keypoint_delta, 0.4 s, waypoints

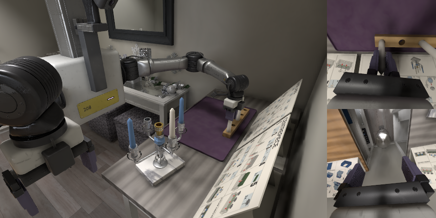R -183 261 219, 0 100 0, 62 0 79, 94. L 323 474 768, 0 100 0, 74 0 67, 16. Base. Camera 593, -1 48 88, 100 2 0

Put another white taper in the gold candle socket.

R500500500 L417409430497501496503501505
